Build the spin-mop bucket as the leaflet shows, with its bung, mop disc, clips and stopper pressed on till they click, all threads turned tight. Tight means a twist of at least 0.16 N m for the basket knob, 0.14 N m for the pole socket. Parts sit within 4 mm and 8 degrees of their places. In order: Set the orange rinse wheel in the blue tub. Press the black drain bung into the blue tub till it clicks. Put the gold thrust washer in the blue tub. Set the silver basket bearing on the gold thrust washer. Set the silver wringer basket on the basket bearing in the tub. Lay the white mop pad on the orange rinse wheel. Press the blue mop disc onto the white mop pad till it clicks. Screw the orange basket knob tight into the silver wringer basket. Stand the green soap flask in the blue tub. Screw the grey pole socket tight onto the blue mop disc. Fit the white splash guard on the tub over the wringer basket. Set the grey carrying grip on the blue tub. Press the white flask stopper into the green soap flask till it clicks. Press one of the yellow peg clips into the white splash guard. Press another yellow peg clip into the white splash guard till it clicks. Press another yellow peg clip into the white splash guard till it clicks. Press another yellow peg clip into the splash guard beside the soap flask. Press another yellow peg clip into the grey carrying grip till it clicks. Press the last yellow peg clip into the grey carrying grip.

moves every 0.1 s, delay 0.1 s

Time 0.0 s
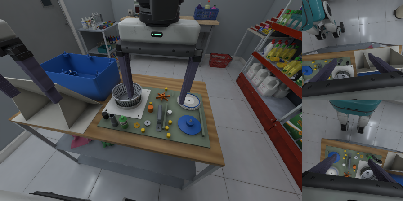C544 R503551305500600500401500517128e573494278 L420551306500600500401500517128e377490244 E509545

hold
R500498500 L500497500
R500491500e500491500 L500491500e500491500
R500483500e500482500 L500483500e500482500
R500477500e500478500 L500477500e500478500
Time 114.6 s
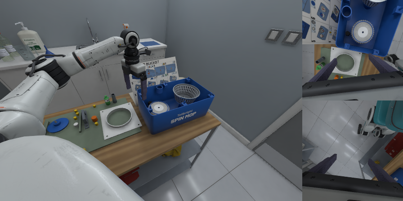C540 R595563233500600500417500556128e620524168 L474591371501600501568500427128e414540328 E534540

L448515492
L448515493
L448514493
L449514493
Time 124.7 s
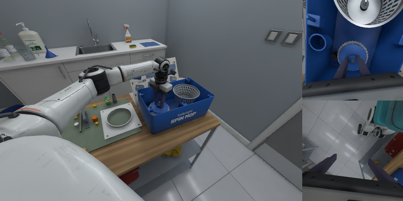C540 R595564233500600500417500556128e621524169 L513617378501600501568501427035e451550336 E534540

L499522499
L499518499
L499512499
L499506499
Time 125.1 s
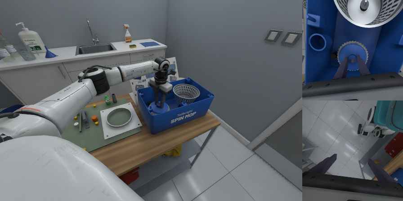C540 R595563233500600500417500556128e620524169 L513617377500600501568501427035e450549335 E534540

L499503499
L499500499
hold
hold
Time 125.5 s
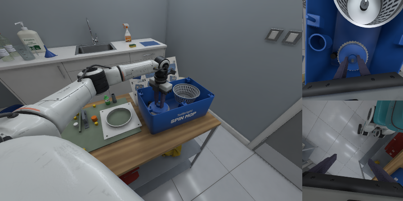C540 R595563233500600500417500556128e620523168 L513616376500600500568500427035e450549335 E534540

hold
L500500500500500500511
hold
hold
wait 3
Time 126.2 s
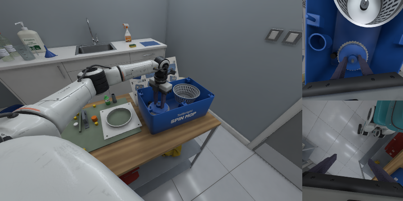C540 R595563233500600500417500556128e620523168 L513616376500600500568500427046e450549335 E534540

L500497500
L500492500
L499483500
L497472500500499500500
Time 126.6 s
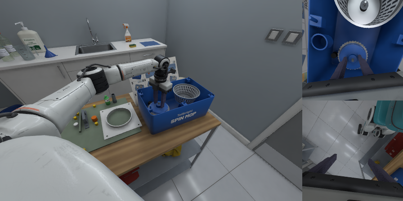C540 R595563233500600500417500556128e620523168 L512611376500600500568500427046e449547335 E534540

L492465499500497500500
L485463498499495500500
L476464497499493500500
L467466497500490501500
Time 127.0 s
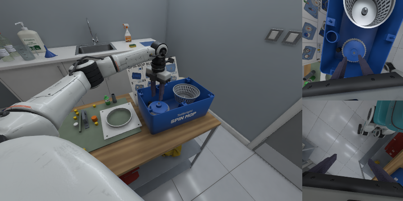C540 R595563233500600500417500556128e620523168 L504595375500600500574500433046e443541336 E534540

L460473496500487501500
L456481495499485500500
L452494495499484500500
L450506495499484500500
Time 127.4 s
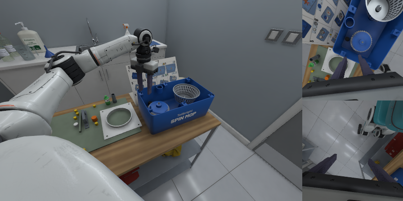C540 R595563233500600500417500556128e620523168 L487588374500600501586500450046e426539333 E534540

L450514494499484500500
L451518494500484500500
L452520494500484501500
L452521495499484501500
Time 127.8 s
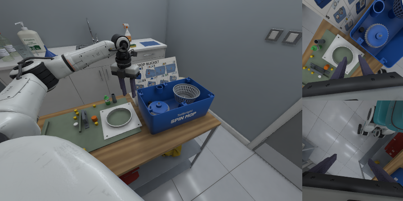C540 R595563233500600500417500556128e620523168 L465595371500600501596500473046e407541324 E534540

L452522495499484500500
L452522495500484500500
L452521495500485500500
L453521495500485500500
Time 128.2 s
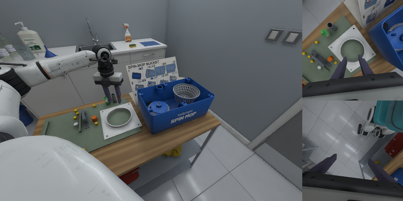C540 R595563233500600500417500556128e620523168 L443605369500600500600500497046e393540313 E534540

L453521495500484500500
L453522495500484500500
L455521495500485500500
L459519496500487500500
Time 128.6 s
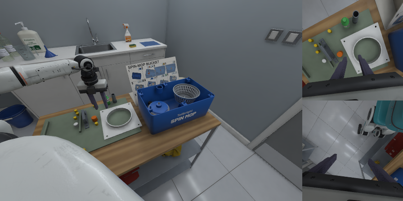C540 R595563233500600500417500556128e620523168 L420616366501600500597499524046e384536303 E534540

L466517497500489501500
L474515497500492501500
L483513498500495500500
L490511499500497500500
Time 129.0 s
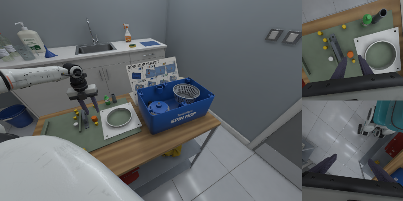C540 R595563233500600500417500556128e620523168 L410622366500600500594500534046e381535299 E534540

L496507500
hold
hold
L501500500
hold
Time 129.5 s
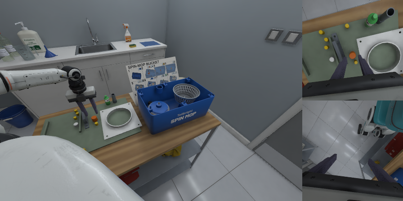C540 R595563233500600500417500556128e620523168 L410624365500600500594500535046e382535299 E534540

hold
hold
L500506500
L500513500
L500520500
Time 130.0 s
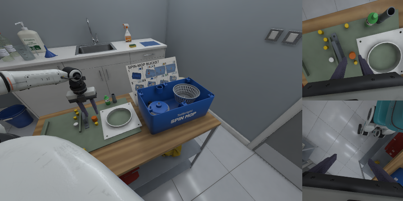C540 R595563233500600500417500556128e620523168 L410626366500600500594500535046e382535300 E534540

L500524500
L500522500
L500515499
L500507499
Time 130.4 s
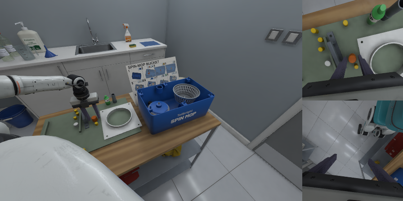C540 R595563233500600500417500556128e620523168 L410635365500600500594500535046e383537302 E534540

hold
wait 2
L500500500500500500480
hold
hold
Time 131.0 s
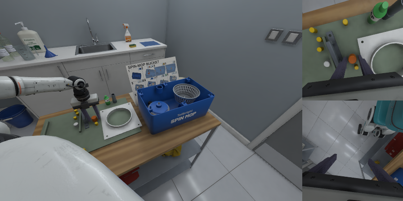C540 R595563233500600500417500556128e620523168 L410636365500600500594500535033e384537302 E534540

hold
hold
hold
L500498500500500500493
L500493500
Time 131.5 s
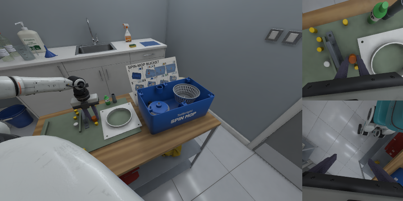C540 R595563233500600500417500556128e620523168 L410636365500600500594500535030e383537302 E534540

L500485501500500500504
L500475501
L500466500
L500458500
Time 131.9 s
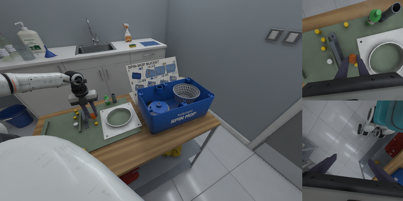C540 R595563233500600500417500556128e620523168 L410625366500600500594500535030e382535299 E534540

L499453500e494497491
L500452500e496501494
L500452500
L500453500
